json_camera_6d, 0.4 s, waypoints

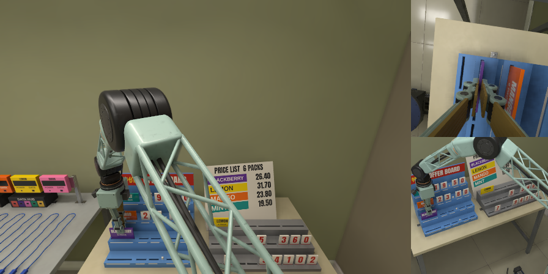R -396 427 878, 0 94 34, 0 -34 94, 4. Base. Camera 858, 0 -94 -34
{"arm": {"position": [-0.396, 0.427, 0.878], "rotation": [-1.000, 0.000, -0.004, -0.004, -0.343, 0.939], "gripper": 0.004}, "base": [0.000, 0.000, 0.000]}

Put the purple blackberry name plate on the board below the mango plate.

{"arm": {"position": [-0.396, 0.440, 0.883], "rotation": [-1.000, -0.003, -0.006, -0.005, -0.341, 0.940], "gripper": 0.000}, "base": [0.000, 0.000, 0.000]}
